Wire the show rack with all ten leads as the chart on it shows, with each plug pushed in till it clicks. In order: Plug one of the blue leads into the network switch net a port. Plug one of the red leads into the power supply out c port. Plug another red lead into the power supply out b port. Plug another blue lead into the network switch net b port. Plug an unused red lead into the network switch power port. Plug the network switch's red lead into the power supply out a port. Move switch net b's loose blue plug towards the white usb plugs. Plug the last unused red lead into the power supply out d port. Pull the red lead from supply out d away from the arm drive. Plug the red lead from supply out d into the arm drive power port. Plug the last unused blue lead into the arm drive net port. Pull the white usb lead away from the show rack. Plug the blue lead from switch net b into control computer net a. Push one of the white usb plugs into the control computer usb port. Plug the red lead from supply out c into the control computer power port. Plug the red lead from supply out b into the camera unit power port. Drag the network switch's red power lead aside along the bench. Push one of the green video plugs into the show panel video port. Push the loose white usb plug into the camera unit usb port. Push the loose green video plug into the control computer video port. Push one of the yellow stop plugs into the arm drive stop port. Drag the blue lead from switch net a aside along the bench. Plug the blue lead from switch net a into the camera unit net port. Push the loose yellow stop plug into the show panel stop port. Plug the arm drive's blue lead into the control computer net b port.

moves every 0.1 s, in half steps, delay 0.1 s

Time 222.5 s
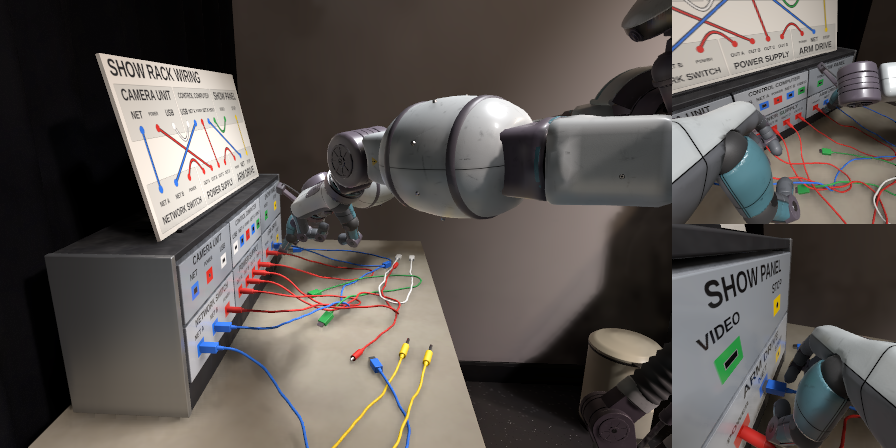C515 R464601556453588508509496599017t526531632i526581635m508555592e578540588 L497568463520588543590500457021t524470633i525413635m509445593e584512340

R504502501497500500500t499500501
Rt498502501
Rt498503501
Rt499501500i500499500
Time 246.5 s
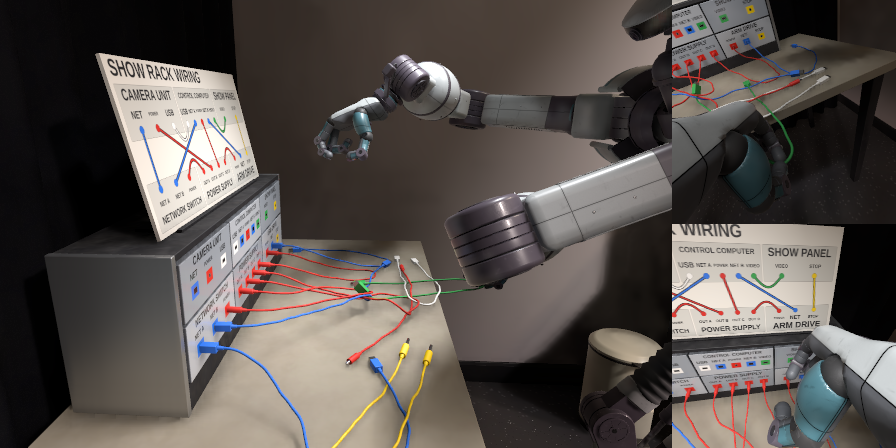C515 R501537524477588459413501550021t524529634i525587635m509554593e605509623 L597620527505596527598500483000t523446634i527428635m509444578e557551414

L522500505
L515500504i503514493
hold
L503502500t503488492i502513493
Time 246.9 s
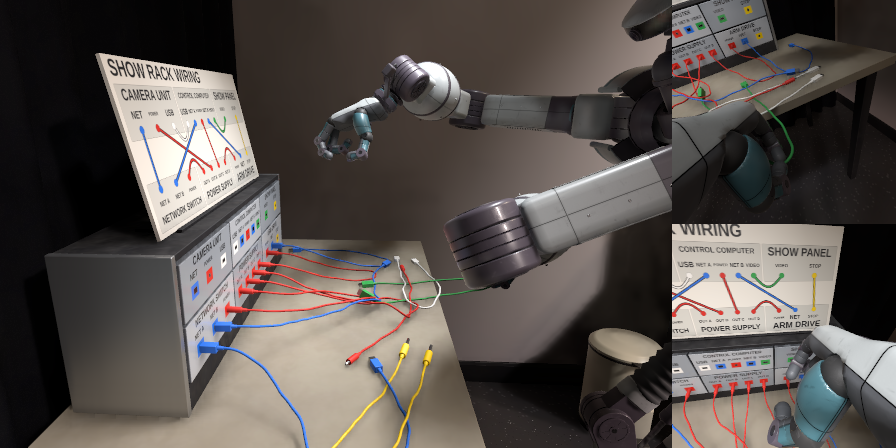C515 R501537524477588459413501550021t524529634i525587635m509554593e605510623 L601620528505596527598500483000t523445634i527428635m509444578e557554417

Lt502489493i501512494
Lt502493495i501508496
Lt502494496i501507497
hold
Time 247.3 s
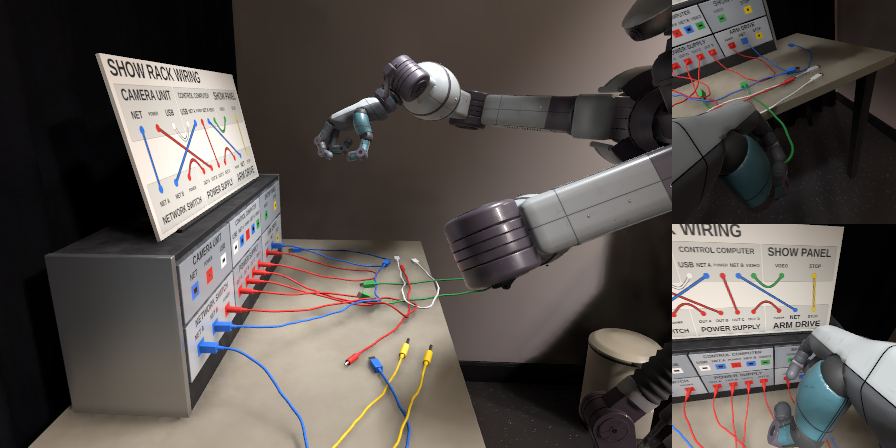C515 R501537524477588459413501550021t524529634i525587635m509554593e605510623 L602620528505596527598500483000t523446634i527428635m509444578e558554417

Lt502493496
L502500501
L506500502
L515502504
L522504505
